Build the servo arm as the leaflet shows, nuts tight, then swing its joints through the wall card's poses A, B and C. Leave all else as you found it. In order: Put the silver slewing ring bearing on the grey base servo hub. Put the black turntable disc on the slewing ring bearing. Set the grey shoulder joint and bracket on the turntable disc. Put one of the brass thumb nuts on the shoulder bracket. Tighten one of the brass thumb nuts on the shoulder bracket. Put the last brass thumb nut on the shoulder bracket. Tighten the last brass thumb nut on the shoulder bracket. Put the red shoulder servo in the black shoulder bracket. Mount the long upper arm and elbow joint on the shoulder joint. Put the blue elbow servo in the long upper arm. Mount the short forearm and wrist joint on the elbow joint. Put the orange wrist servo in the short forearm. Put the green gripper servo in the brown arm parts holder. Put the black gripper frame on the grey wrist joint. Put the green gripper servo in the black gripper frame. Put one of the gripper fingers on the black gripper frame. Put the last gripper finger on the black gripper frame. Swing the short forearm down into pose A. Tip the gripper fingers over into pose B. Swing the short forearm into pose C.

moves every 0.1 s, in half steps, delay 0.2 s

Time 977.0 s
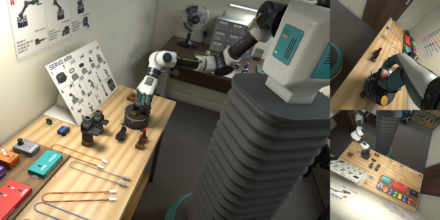C532 R505655494499600499470499405034t515519624i524568626m506568626r490542556l478542551e588602531

hold
R499498498
hold
hold
hold
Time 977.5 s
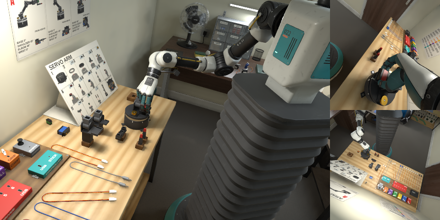C532 R505655494499600499470499405034t515519624i524568626m506568626r490542556l478542551e588602531

R500498498
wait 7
Rt503530492i498484495m499485494r500501500
Rt501514497i499493498m500493497
Rt500499500i500501500m500501500r500499500
Rt500498500i500503500m500503500r500499500
Rt500496500i500504500m500504500
Rt500490500i500514500m500513500r500499502l500499501
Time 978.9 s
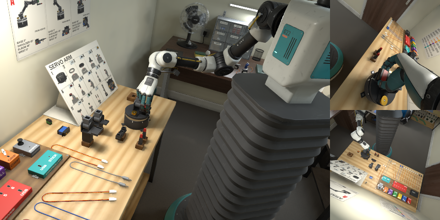C532 R505655494499600499470499405038t515517625i524570626m506570626r490542556l478542551e588602531

Rt500490500r500499506l501498505
Rt500496500i500509500r500499505l500498504
Rt500501500l501498504
Ri500500499r500500502l501499504
